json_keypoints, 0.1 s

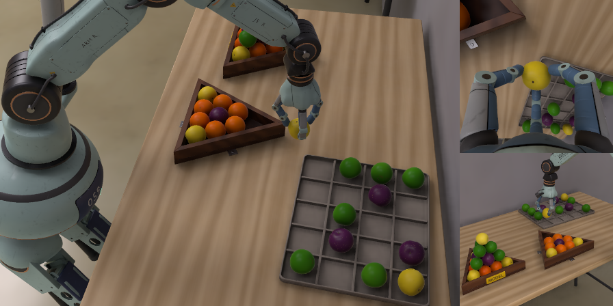R 516 224 122, 5 7 -100, 98 -21 4, 46, tips 0 -31 146, 27 15 146, -27 15 146. Base. Camera 614 -895 1113, -17 69 -70, 97 24 0
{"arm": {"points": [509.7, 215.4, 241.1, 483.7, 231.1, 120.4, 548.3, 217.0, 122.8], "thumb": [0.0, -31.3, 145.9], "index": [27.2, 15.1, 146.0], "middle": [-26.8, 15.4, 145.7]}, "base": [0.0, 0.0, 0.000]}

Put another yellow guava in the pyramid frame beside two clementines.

{"arm": {"points": [471.7, 250.0, 243.4, 441.4, 257.3, 124.6, 492.7, 253.4, 122.5], "thumb": [0.0, -24.5, 143.3], "index": [17.5, 9.4, 142.4], "middle": [-17.3, 10.5, 142.3]}, "base": [-0.2, 0.0, 0.000]}
